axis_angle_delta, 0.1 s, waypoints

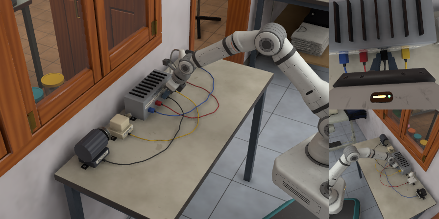R 713 303 811, 45 19 -87, 39 -92 0, 19. Camera -548 1255 1925, 64 -48 -60, -60 -80 -1

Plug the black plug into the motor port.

position: -0.1 0.0 0.0; rotation: 0.39 -0.91 0.14 0.6; gripper: 0.0
